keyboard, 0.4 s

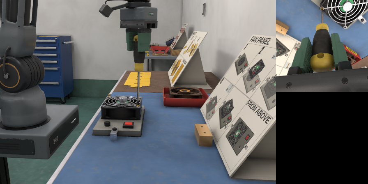R 1 55 724, 0 100 0, -70 0 71, 31. Base. Camera 288, 0 25 97, 100 -1 0

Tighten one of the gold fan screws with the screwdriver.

> r3 s2 q3 x10
